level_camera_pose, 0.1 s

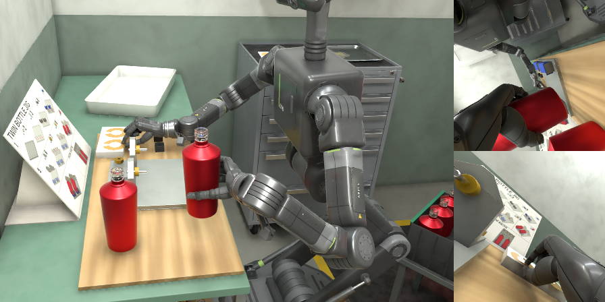R -315 717 1410, -76 64 -10, -63 -77 -8, 0, tips 15 38 124, 16 53 125, 6 44 71, -10 40 64, -22 39 58. L -36 571 914, -89 34 31, -33 0 -95, 69, tips 15 -3 125, 22 -87 125, 5 -87 126, -12 -87 122, -28 -105 102. Base. Camera 762, 2 46 89, 100 -5 0
R421679602424564490437423492000t500500500i500500500m500500500r500500500l500500500 L491643478411534531467500405069t500500500i500500500m500500500r500500500l500500500 B500500500

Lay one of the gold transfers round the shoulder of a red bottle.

R421677602t500501500r500501498l501501499 L491642478411534531467500405054t500444486i498531495m500517497r500509500l500501501
